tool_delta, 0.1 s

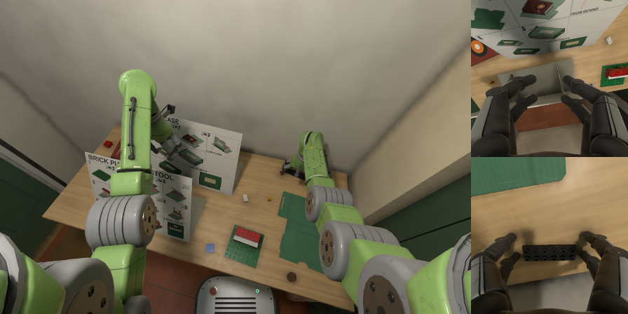R 287 849 485, 0 100 0, -89 0 46, 104, tips 18 -60 147, 18 60 146, -18 60 147, -18 -60 147. L -237 558 416, 0 100 0, 87 0 -49, 41, tips 19 28 146, 18 -29 147, -18 -28 146, -18 28 146. Base. Head 0 55. Camera 864, 0 82 57, 100 0 0

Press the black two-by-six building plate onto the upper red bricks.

R500500500500500500490t500506500i500494500m500495500r500505500 L500500500500500500499t500499500i500500500m500500500r500500499 B500500500 E501500
